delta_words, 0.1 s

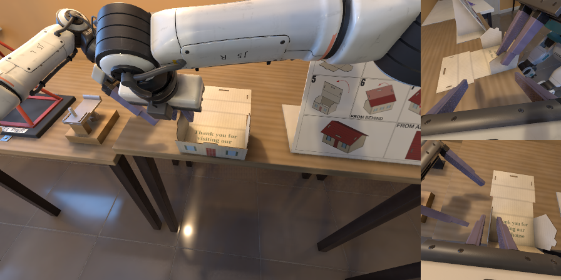R -67 307 350, 7 84 53, 99 1 -16, 30. L -118 322 415, 74 62 -25, -32 0 -95, 127. Base. Head 2 49. Camera 382, 0 75 66, 100 0 0

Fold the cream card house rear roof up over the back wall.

R down 4 near 1 tipnear 3 L right 0 B500500500
